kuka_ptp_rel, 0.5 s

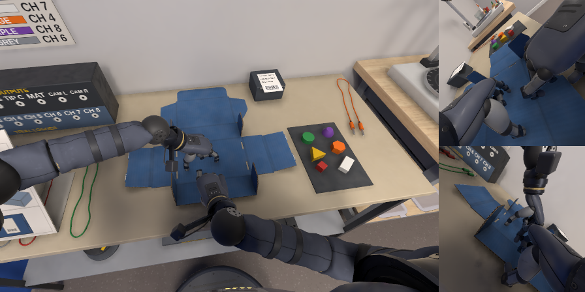R joints 9 22 -64 122 -27 -78 60, 389 -9 15, 28 4 -96, 95 15 28, 31, tips 16 14 108, 16 77 108, 6 44 74, -10 40 66, -21 39 59. L joints 66 27 -93 89 82 -41 -23, 490 -11 16, 1 0 -100, -16 99 0, 57, tips 15 2 124, 15 -96 125, 6 -44 74, -10 -40 66, -22 -39 60. Torso joints 754. Camera 119 -11 616, 58 -9 -81, -15 -99 0

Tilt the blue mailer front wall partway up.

R: PTP_REL {A1 -1.11, A2 0.99, A3 -1.18, A4 1.72, A5 -7.06, A6 2.19, A7 1.90}
R: GRIP(27.1)
R: SET_thumb({thumb_x 0.4, thumb_y -1.6, thumb_z 0.2})
L: PTP_REL {A1 0.05, A2 0.07, A3 -0.06, A4 0.29, A5 -0.29, A6 0.02, A7 0.35}
L: GRIP(54.0)
L: SET_index({index_x -0.3, index_y 0.3, index_z 1.1})
